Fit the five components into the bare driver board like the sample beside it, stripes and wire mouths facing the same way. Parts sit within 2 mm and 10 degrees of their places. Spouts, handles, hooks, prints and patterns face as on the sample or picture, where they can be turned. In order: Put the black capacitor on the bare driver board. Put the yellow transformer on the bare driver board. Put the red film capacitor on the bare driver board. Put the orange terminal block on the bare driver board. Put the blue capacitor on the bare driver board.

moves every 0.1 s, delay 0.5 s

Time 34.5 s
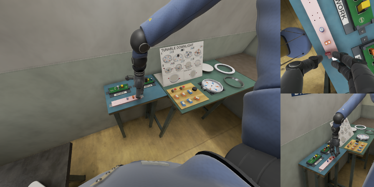C548 R499626361500600501513499599025t500476677i515523678m485523679e587476355

R499505498500502500500m500494500
R499503499t500505500i500495500m500494500
R500501499t500505500i500494500m500494500
Rt500505500i500499500m500494500
Rt500500499m500494500
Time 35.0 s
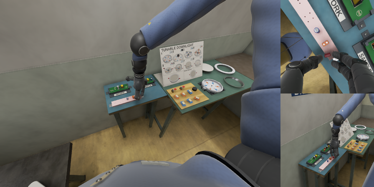C548 R499630361500600501527499596023t500477677i515522678m485522679e586479357

R499500499t500499499m500493499
Rt500502499i500498499m500497499
Rt500506499i500496499
R499499499t500509498i500494498m500497498
Rt500509497i500492498m500496498
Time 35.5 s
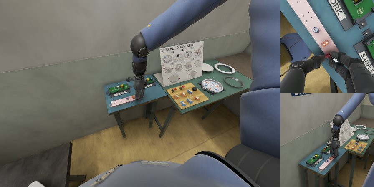C548 R499631361500600501527499596011t500482677i515519679m485513679e586480358

Ri500492497
hold
Ri500491497
hold
hold
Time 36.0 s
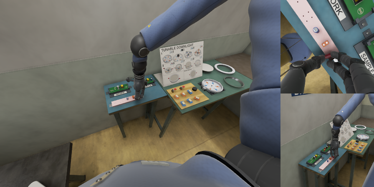C548 R499631361500600501527499596006t500484676i515519679m485507677e586480358

R499497499
R499495499
R499490499
R499487499
R500490499e501494495
Re499497497
hold
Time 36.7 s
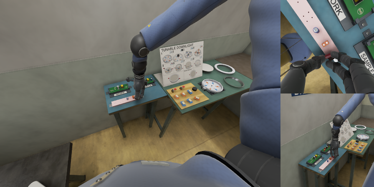C548 R499630361500600501527499596005t500484676i515519679m485506676e586480358

hold
R499499499
hold
R497495499500504500500
R493489501500510500500
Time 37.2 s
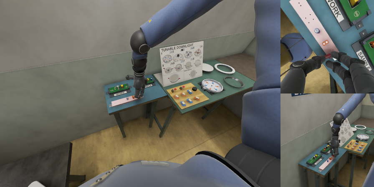C548 R499627361500600501527499596005t500484676i515519679m485506676e587476355

R487482505500519499500
R481478508500530499500
R476479510500537500500e488497501
R474484510500540500500e485501504
R474490510499542499500e483506508
R474495511499542499500e482510510
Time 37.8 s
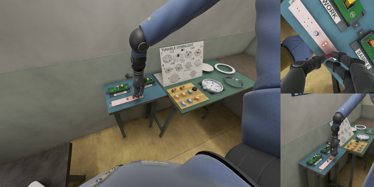C548 R496623362500600501541499591005t500484676i515519679m485506676e585475355

R474498511500542500500e482512511
R474499511501542500500e482513512
R475499510500542499500e481514512
R474499511500542499500e481515511
R474499511501542499500e481516511
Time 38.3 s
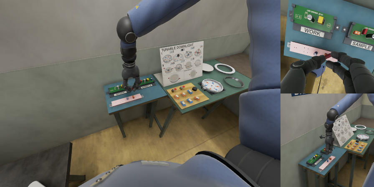C548 R484616368501600499591499541005t500484676i515519679m485506676e577476357

R474499511501542499500e481516511
R474499511500542499500e481516511
R474499511500542499500e480516510
R474499511501542499500e480516509
R474499510501542499500e479517509
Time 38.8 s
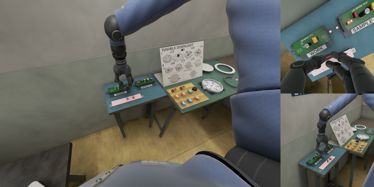C548 R471616374502600498594498466005t500484676i515519679m485506676e567482363

R474501510500541499500e479519509
R475506510500540499500
R479512509501534499500
R485518506501525499500
R491520502500514499500
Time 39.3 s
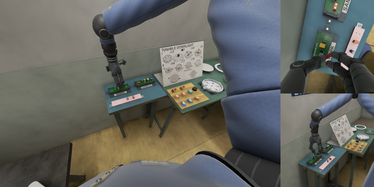C548 R457616381502600497543497410005t500484676i515519679m485506676e556490367

R496516501500506500500
R499510499
R500503499501500500500
R499500499
hold
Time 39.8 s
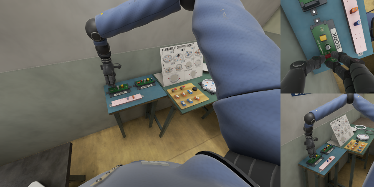C548 R448623385502600496492496400005t500484676i515519679m485506676e547501372

hold
hold
Rt500506498i500490496
hold
R500499498
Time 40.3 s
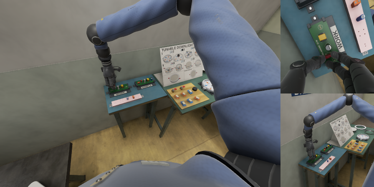C548 R448626385502600497490497401005t500484676i515519679m485506676e547503373

hold
hold
hold
R500500498
R500501498500499501500
R500501498
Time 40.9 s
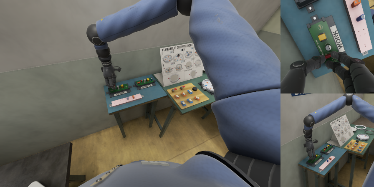C548 R448626385502600497490497401005t500484676i515519678m485506676e547503373

R500501499500500500500
R499502499
R498503499
R499503499500498500500
R500504499500496500500e498500500
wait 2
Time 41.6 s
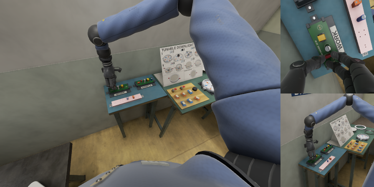C548 R448627385502600496491497400005t500484676i515519678m485506676e548504373

R499500499
hold
hold
R499499499
R499497499
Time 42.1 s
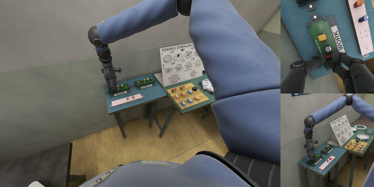C548 R448629385502600496494496400005t500484676i515519678m485506676e547503373

R499497499499499501500
R498497498499498503500
R498498499499499502500
hold
hold
hold
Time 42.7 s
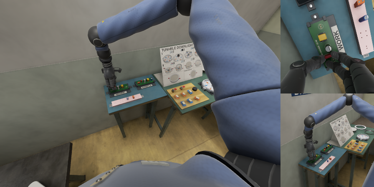C548 R448628385502600496494496400005t500484676i515519678m485506676e548503373

R500499498502500498500
R499499498504499497500
R498500498503499497500
hold
R500500499
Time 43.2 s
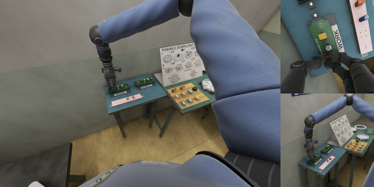C548 R448628385500600495496495400005t500484676i515519678m485506676e549504373

R500500499
R499500499
R499500499
R499500499
hold
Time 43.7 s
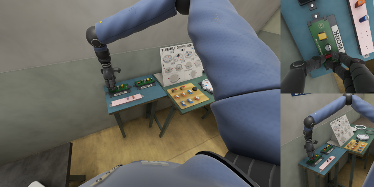C548 R448628384503600498496498400005t500484677i515519678m485506676e546502372

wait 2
R499501499
hold
Rt500505498i500493498
Rt500501500i500498500
Rt500499500i500501500m500501500
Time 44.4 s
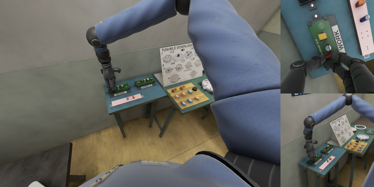C548 R448629384503600498496498400005t500484676i515519678m485506676e545502372

Rt500497500i500501499m500503500
Rt500496500i500502499m500504500
Rt500494500i500503499m500505500
Rt500491501i500506500m500513501
Rt500490501i500505500m500512501
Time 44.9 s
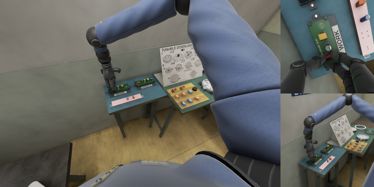C548 R448629385503600499496499400006t500484676i515521679m485506676e545503373

Rt500491502i500501501m500510502
Rt500495501i500497500
Rt500501500i500496500m500503501
R500499499t500503500i500496500m500503501
R500498499m500504501
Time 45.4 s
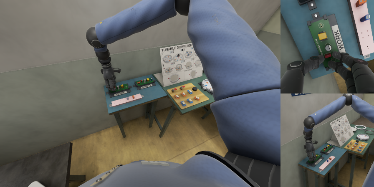C548 R448629384503600498497498400022t500477676i515526678m485518677e545503373

Ri500499500
Rm500503501
Ri500501500m500500501
Rm500499500
R499498499
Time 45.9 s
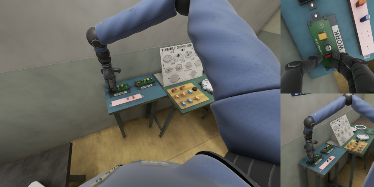C548 R448629384503600498496498400025t500475677i515523678m485522678e545503372

R499493499
R500486498501501500500
R504479496501507500500
R511477493501514500500t500504500i500496500m500496500
R520480488501526500500t500503499i500498499m500498499e525495499
R528486485501535500500t500503500i500497500m500497500e528485494
R532493482500541500500t500503499m500498499e531488495
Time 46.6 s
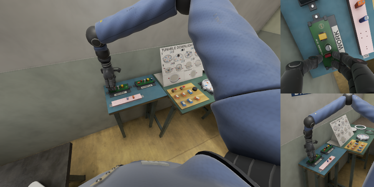C548 R448626384503600499496499400025t500475677i515523678m485523678e546501372

R533497481500543500500t500501500m500499500e534500499
R533499482500544500500e537510502
R534500482500544500500e537511501
R534499481500543500500e537509499
R533500481500543500500e532495493
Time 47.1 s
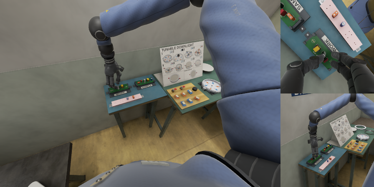C548 R459618378502600500449501414018t500479676i515520678m485520678e559495370

R532502482500542500500e529493491
R530505483500540500500e529501494
R524512487500531500500
R516516492499521500500
R507515495499511499500
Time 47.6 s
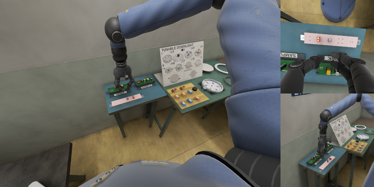C548 R477618369500600500403500477018t500479676i515520678m485520678e578496368

R502511497
hold
hold
hold
R499499500
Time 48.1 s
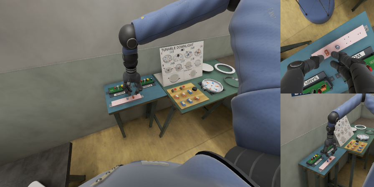C548 R488624363500600500403500525018t500479676i515520678m485520678e588500368

R499500500
R499503500
R499505500
R499508500
R499508499t500504500i500496500m500497500
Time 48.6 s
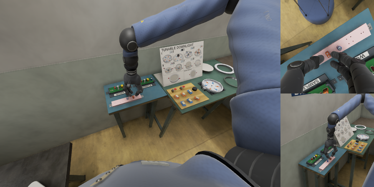C548 R488626363501600500403501525018t500479676i515520678m485520678e588501368

R499507499i500495500m500496500
R499505499t500504500i500495500m500496500
Rt500504500i500495500m500496500
Rt500504500i500495500m500496500
Rt500504500i500495500m500496500
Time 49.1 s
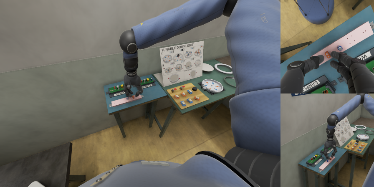C548 R488629364501600500403501525016t500480676i515519678m485519678e587504369

Rt500499500i500499500m500496500
Rt500499500i500500499m500496500
Rm500496500
Rt500501499i500498499m500501500
Rt500504499i500495499m500499499
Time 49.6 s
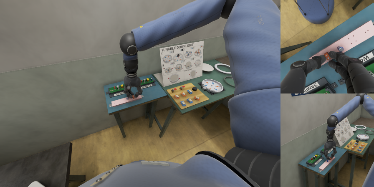C548 R488631364501600500403501525005t500486677i515513679m485513678e587505370

Rt500507497i500493498m500497498
Rt500508497i500493498m500496498
hold
Rt500505498
Ri500492497
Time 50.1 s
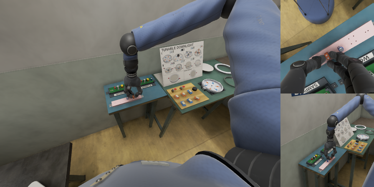C548 R488631364501600500403501525003t500485676i515513678m485510678e587505370

R500497499
R500495499
R499490499
R498486499501499500500e502490496
R493481501500494500500e498487495
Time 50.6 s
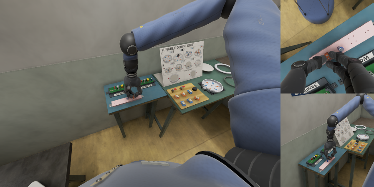C548 R488631364501600500403501525000t500487676i515513678m485506676e587505370

R486479503500488500500e492486496
R476482507499478500500e480488499
R467488511498470499500
R462494513498465500500
R461498512499463500500
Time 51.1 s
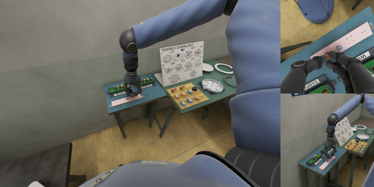C548 R487625364500600500402500522000t500487676i515513678m485506676e587500368

R462499512499463501500e461493501
R461498512499463501500
R461498513499463501500
R461500513498463502500
R463502512498464502500e462498498
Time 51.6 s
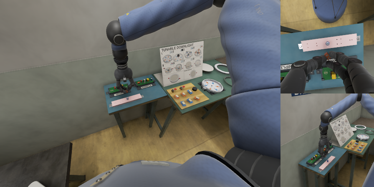C548 R471620370502600497405501469000t500487676i515513678m485506676e571496369

R465504511499466502500e462498497
R472508508500473502500e469502498
R481512505500482501500
R491511503500491501500
R497507501
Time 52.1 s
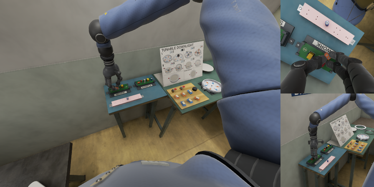C548 R451621377502600494445496417000t500487676i515513678m485506676e549492368

R500503499
R500501498
hold
hold
hold
